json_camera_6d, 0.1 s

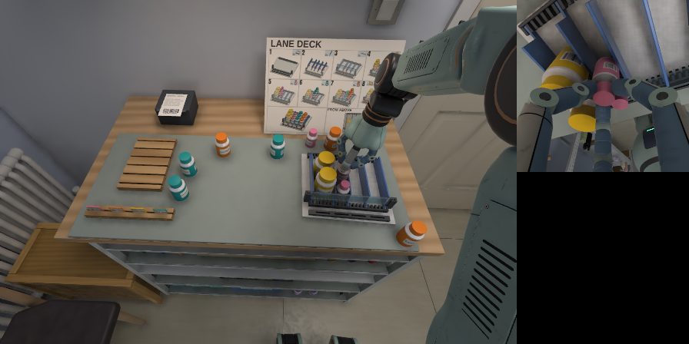R 236 -23 679, -16 64 75, 45 72 -53, 19, tips 0 -16 147, 16 9 146, -15 9 147. Base. Head 3 54. Camera 1512, 0 -59 -81
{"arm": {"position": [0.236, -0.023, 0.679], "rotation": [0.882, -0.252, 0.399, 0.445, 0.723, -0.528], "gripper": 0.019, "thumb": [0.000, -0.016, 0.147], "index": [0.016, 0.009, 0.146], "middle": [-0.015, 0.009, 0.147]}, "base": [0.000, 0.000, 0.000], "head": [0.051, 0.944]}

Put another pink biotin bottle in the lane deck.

{"arm": {"position": [0.236, -0.009, 0.694], "rotation": [0.882, -0.252, 0.398, 0.445, 0.724, -0.527], "gripper": 0.003, "thumb": [0.000, -0.007, 0.143], "index": [0.007, 0.003, 0.142], "middle": [-0.005, 0.002, 0.142]}, "base": [0.000, 0.000, 0.000], "head": [0.050, 0.944]}
